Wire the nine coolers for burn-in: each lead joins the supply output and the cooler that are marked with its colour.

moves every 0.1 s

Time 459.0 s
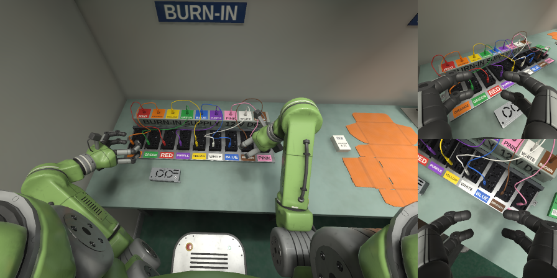C555 R541633333483594529587500550050t519467632i518533632m482533632r482467632e549617251 L430628335549542577584501446049t519533632i518468632m482468632r482532632e452637243

Lm500499500r500501500
hold
L500500500
hold
L500500499
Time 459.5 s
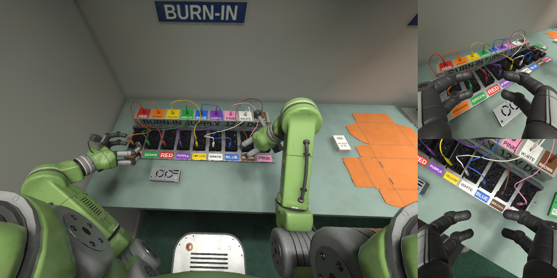C555 R541632332483594529587500550050t519467632i518533632m482533632r482467632e549617251 L430629334550542576583500444049t519533632i518467632m482467632r482533632e452637243

R501500499 L500501499
hold
hold
hold
hold
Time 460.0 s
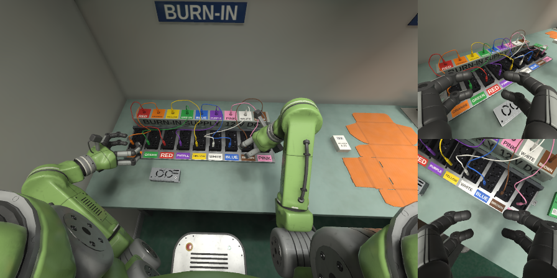C555 R541633332483594529587500550050t519467632i518533632m482533632r482467632e549617250 L430630334550542576583500444049t519533632i518467632m482467632r482533632e452637243

hold
hold
hold
hold
hold
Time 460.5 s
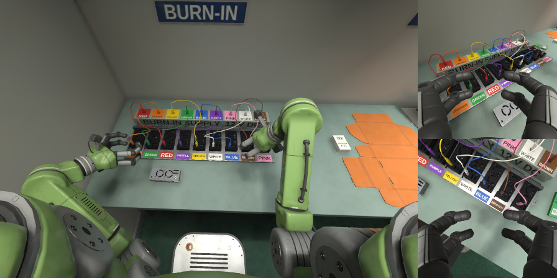C555 R541633332483594529587500550050t519467632i518533632m482533632r482467632e549617251 L430630334550542576583500444049t519533632i518467632m482467632r482533632e452637243

done
